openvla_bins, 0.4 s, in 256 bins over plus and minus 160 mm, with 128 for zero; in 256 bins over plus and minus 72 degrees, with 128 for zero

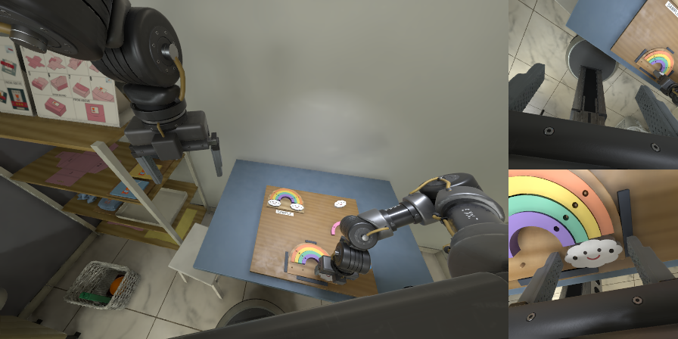R 282 396 642, 0 68 73, 98 14 -14, 78. L -133 7 344, 0 69 73, 99 -12 11, 110. Base. Camera 1604, 0 -69 -73

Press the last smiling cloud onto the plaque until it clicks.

148 87 142 128 122 122 181 128 128 128 128 128 128 255 128 128 128
